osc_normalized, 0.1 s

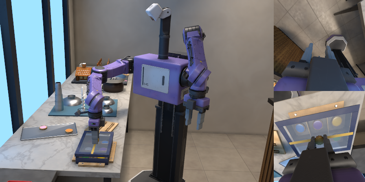R 610 -9 69, -1 1 -100, 80 60 0, 28. L 478 437 247, 0 0 -100, -14 -99 0, 45. Base. Camera 1459 879 723, -76 -57 -31, -61 79 3

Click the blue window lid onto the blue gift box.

[0.008, 0.001, -0.006, 0.000, 0.000, 0.000, 1.00, 0.000, 0.000, 0.000, 0.000, 0.000, 0.000, 0.05, 0.000, 0.000, 0.000]
